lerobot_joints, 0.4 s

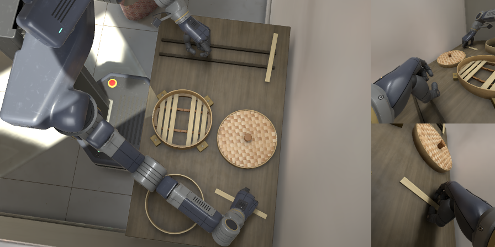R joints 29 52 -1 39 39 -86 -104, 607 -366 -2, 20 -7 -98, 33 94 0, 12, tips 17 28 106, 18 65 108, 6 44 74, -10 40 66, -21 39 59. L joints 87 79 -121 132 19 -17 68, 380 121 136, 20 -47 -86, -87 32 -38, 9, tips 18 -30 107, 18 -64 107, 6 -43 74, -10 -40 66, -21 -39 59. Torso joints 559. Base. Camera 425 -422 1463, -4 21 -98, 99 14 -1
{"right_j1.pos": 29.2, "right_j2.pos": 52.3, "right_j3.pos": -1.0, "right_j4.pos": 38.6, "right_j5.pos": 39.4, "right_j6.pos": -86.5, "right_j7.pos": -104.1, "right_grip.pos": 12, "right_thumb_x.pos": 17.4, "right_thumb_y.pos": 28.1, "right_thumb_z.pos": 106.4, "right_index_x.pos": 17.7, "right_index_y.pos": 65.3, "right_index_z.pos": 108.0, "right_middle_x.pos": 6.4, "right_middle_y.pos": 44.0, "right_middle_z.pos": 74.3, "right_ring_x.pos": -9.6, "right_ring_y.pos": 40.0, "right_ring_z.pos": 66.0, "right_little_x.pos": -21.0, "right_little_y.pos": 38.7, "right_little_z.pos": 59.3, "left_j1.pos": 87.4, "left_j2.pos": 79.2, "left_j3.pos": -121.5, "left_j4.pos": 132.3, "left_j5.pos": 19.5, "left_j6.pos": -17.2, "left_j7.pos": 67.7, "left_grip.pos": 9, "left_thumb_x.pos": 17.9, "left_thumb_y.pos": -29.7, "left_thumb_z.pos": 106.9, "left_index_x.pos": 18.0, "left_index_y.pos": -63.7, "left_index_z.pos": 107.5, "left_middle_x.pos": 6.5, "left_middle_y.pos": -43.1, "left_middle_z.pos": 73.8, "left_ring_x.pos": -10.1, "left_ring_y.pos": -39.9, "left_ring_z.pos": 65.9, "left_little_x.pos": -21.2, "left_little_y.pos": -39.3, "left_little_z.pos": 59.1, "t1.pos": 558.7, "forward.pos": 0.0, "left.pos": 0.0, "turn_left.pos": 0.0}

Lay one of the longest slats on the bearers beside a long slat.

{"right_j1.pos": 29.2, "right_j2.pos": 52.4, "right_j3.pos": -1.1, "right_j4.pos": 38.5, "right_j5.pos": 39.3, "right_j6.pos": -86.5, "right_j7.pos": -104.1, "right_grip.pos": 2, "right_thumb_x.pos": 17.4, "right_thumb_y.pos": 32.5, "right_thumb_z.pos": 106.1, "right_index_x.pos": 18.8, "right_index_y.pos": 57.0, "right_index_z.pos": 108.1, "right_middle_x.pos": 6.4, "right_middle_y.pos": 44.0, "right_middle_z.pos": 73.9, "right_ring_x.pos": -9.7, "right_ring_y.pos": 39.9, "right_ring_z.pos": 65.3, "right_little_x.pos": -20.7, "right_little_y.pos": 38.7, "right_little_z.pos": 59.2, "left_j1.pos": 87.3, "left_j2.pos": 79.2, "left_j3.pos": -121.4, "left_j4.pos": 132.3, "left_j5.pos": 19.5, "left_j6.pos": -17.2, "left_j7.pos": 67.7, "left_grip.pos": 9, "left_thumb_x.pos": 17.9, "left_thumb_y.pos": -29.2, "left_thumb_z.pos": 106.7, "left_index_x.pos": 17.9, "left_index_y.pos": -63.7, "left_index_z.pos": 107.4, "left_middle_x.pos": 6.5, "left_middle_y.pos": -43.2, "left_middle_z.pos": 73.7, "left_ring_x.pos": -10.2, "left_ring_y.pos": -40.2, "left_ring_z.pos": 65.4, "left_little_x.pos": -21.0, "left_little_y.pos": -39.7, "left_little_z.pos": 58.9, "t1.pos": 558.7, "forward.pos": 0.0, "left.pos": 0.0, "turn_left.pos": 0.0}
